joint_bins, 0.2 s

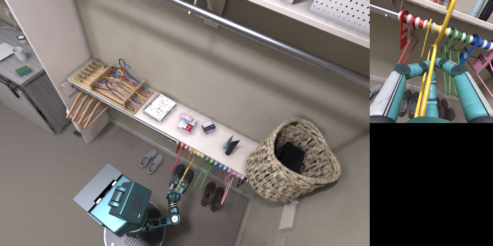R joints -45 -11 115 96 -91 27, 137 380 890, -16 99 -7, 96 14 -24, 3, tips 0 -5 150, 9 5 155, -11 6 154. Torso joints 567. Base. Camera 238 -76 2320, -20 51 -83, 83 55 14

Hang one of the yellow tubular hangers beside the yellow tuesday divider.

107 142 105 124 148 118 1 128 128 128 128 128 128 128 128 128 128 128 128 128
